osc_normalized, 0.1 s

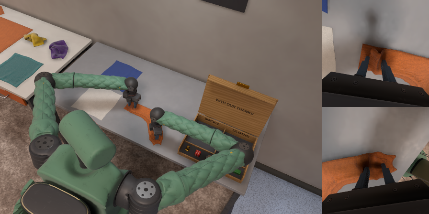R 588 -66 822, -1 0 -100, -83 -56 0, 34. L 735 183 822, 0 0 -100, -2 -100 0, 34. Base. Camera -274 -430 2258, 59 23 -78, 41 -91 4

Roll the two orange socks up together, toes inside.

[-0.005, -0.001, -0.004, -0.002, 0.004, 0.000, 0.29, -0.002, 0.010, 0.002, -0.003, 0.004, 0.000, 0.29, 0.000, 0.000, 0.000]
